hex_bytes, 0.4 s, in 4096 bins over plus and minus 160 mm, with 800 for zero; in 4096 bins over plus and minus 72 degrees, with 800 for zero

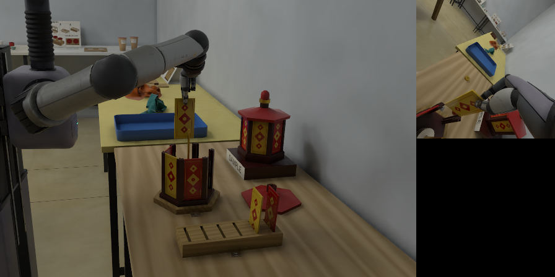R -57 273 1189, -1 100 5, -14 -5 99, 0, tips 13 31 105, 14 43 105, 5 37 57, -8 35 51. Base. Camera 564, 1 31 95, 100 -4 0

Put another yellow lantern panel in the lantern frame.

7FA7FB811800800800FE2800800800800800800800800800800800800800800800
